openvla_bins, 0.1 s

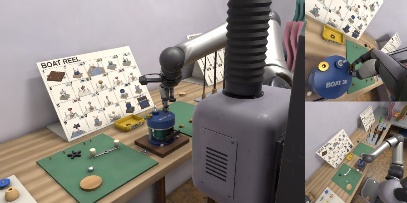R 42 18 859, 5 93 35, -8 -35 93, 6, tips 13 25 105, 13 52 106, 6 37 53, -8 36 47. Base. Camera 429, -5 -94 -35

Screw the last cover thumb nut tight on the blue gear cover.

128 128 128 128 128 128 27 128 126 128 127 130 128 128 128 128 128 128 127 128 128 128
